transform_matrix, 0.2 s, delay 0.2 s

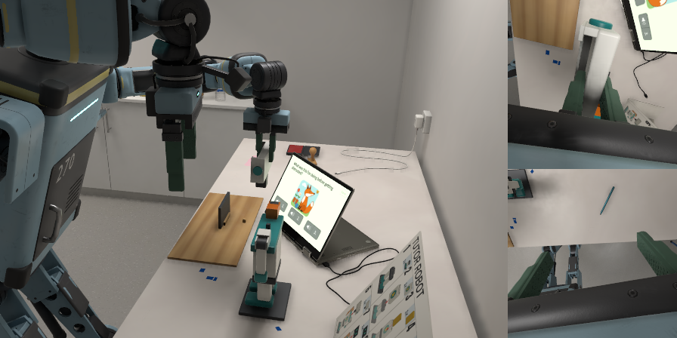R 408 -346 491, 0 0 -100, 0 -100 0, 110. L 534 162 311, -1 0 -100, 98 -17 -1, 20. Base. Camera 519 -991 757, -1 92 -39, 100 2 1
right matrix: 1.000 0.001 -0.001 0.408 0.001 -1.000 -0.002 -0.346 -0.001 0.002 -1.000 0.491; gripper: 0.110
left matrix: 0.172 0.985 -0.011 0.534 0.985 -0.172 -0.003 0.162 -0.005 -0.010 -1.000 0.311; gripper: 0.020
base: 0.000 0.000 0.000

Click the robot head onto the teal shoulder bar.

right matrix: 1.000 0.000 0.000 0.408 0.000 -1.000 0.000 -0.346 0.000 0.000 -1.000 0.491
left matrix: 0.173 0.985 -0.007 0.560 0.985 -0.173 -0.004 0.061 -0.005 -0.006 -1.000 0.342; gripper: 0.000
